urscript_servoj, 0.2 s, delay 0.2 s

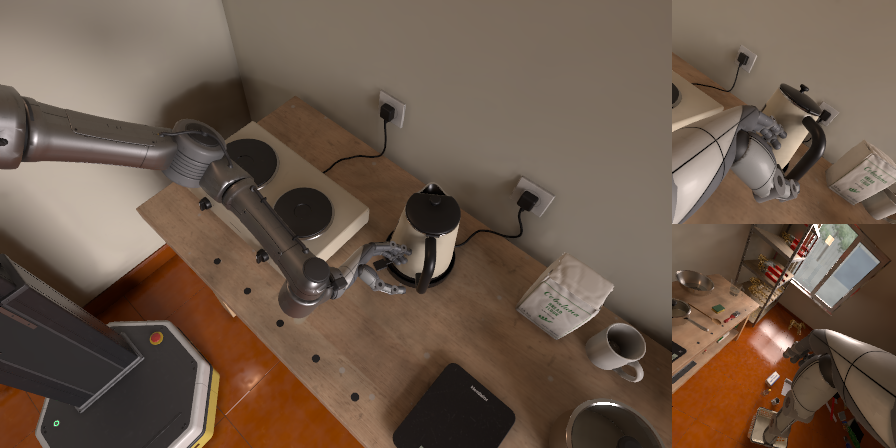R joints 113 34 -71 68 -100 87 -122, 671 56 1482, 0 0 -100, 100 0 0, 104, tips 9 -10 133, 25 112 135, 7 113 135, -11 113 131. L joints 7 49 -15 82 158 76 -7, 549 698 950, 76 51 -40, 57 -82 2, 64, tips 13 -15 134, 25 -102 136, 6 -88 135, -11 -90 131. Torso joints 927. Camera 723 327 1790, -37 37 -85, 72 69 -1
servoj([1.9734, 0.5907, -1.2386, 1.1816, -1.7438, 1.5250, -2.1242]) # right
rq_move(0) # right
set_thumb([0.009, -0.010, 0.133]) # right
set_index([0.025, 0.112, 0.135]) # right
set_middle([0.007, 0.113, 0.135]) # right
set_ring([-0.011, 0.113, 0.131]) # right
servoj([0.1135, 0.8623, -0.2691, 1.4254, 2.7539, 1.3304, -0.1181]) # left
rq_move(98) # left
set_thumb([0.013, -0.015, 0.134]) # left
set_index([0.025, -0.102, 0.136]) # left
set_middle([0.006, -0.088, 0.135]) # left
set_ring([-0.011, -0.090, 0.131]) # left
set_torso([0.927])

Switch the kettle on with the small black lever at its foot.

servoj([1.9728, 0.5920, -1.2388, 1.1846, -1.7446, 1.5242, -2.1225]) # right
servoj([0.0343, 0.6949, 0.1309, 1.4889, 2.8784, 1.3027, -0.6910]) # left
rq_move(106) # left
set_thumb([0.012, -0.014, 0.134]) # left
set_index([0.025, -0.093, 0.135]) # left
set_middle([0.007, -0.088, 0.135]) # left
set_ring([-0.011, -0.089, 0.131]) # left
